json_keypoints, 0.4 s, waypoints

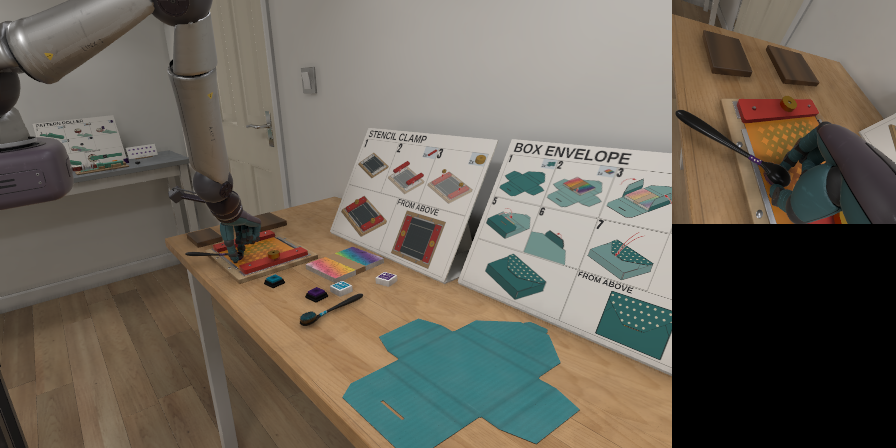R 447 54 27, -5 7 -100, 72 70 1, 4, tips 16 36 123, 15 65 125, 7 45 63, -10 43 55, -22 42 51. Base. Camera 119 -914 419, 50 80 -32, 83 -55 -8
{"arm": {"points": [453.1, 46.4, 146.4, 438.6, 46.0, 26.7, 455.9, 62.8, 26.9], "thumb": [15.6, 36.0, 122.9], "index": [15.2, 65.2, 125.3], "middle": [6.7, 45.2, 62.9], "ring": [-10.5, 43.5, 55.5], "little": [-22.1, 42.1, 50.6]}, "base": [0.0, 0.0, 0.000]}

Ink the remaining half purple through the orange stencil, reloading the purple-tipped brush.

{"arm": {"points": [455.1, 48.3, 152.4, 441.2, 49.1, 32.7, 455.5, 63.1, 32.9], "thumb": [15.5, 41.0, 121.9], "index": [16.2, 55.2, 123.3], "middle": [6.7, 45.3, 62.9], "ring": [-10.7, 43.7, 55.2], "little": [-21.4, 41.1, 51.3]}, "base": [0.3, -0.4, 0.000]}
